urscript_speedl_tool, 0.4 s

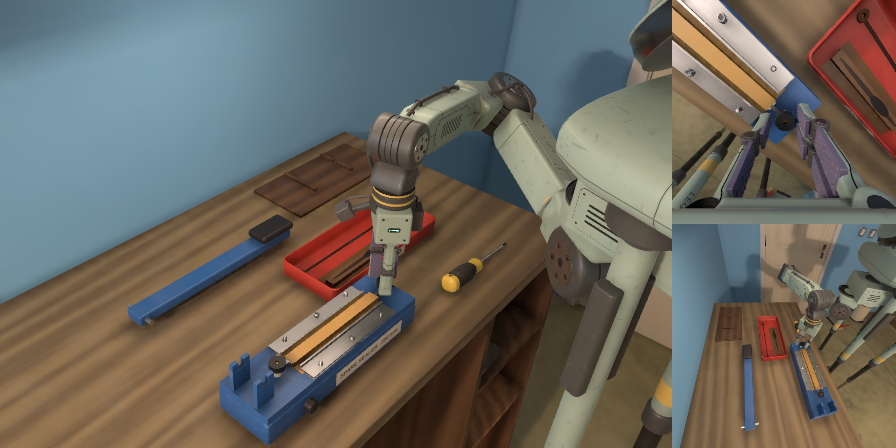R 106 698 856, 0 100 -1, -3 1 100, 33. Base. Camera 793, 2 57 82, 100 -4 0

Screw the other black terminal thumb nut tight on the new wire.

speedl(in_tool([-0.001, 0.000, 0.000, 0.00, 0.00, 0.48]), a=5)
rq_move(213)
set_base([0.000, 0.000, 0.000])
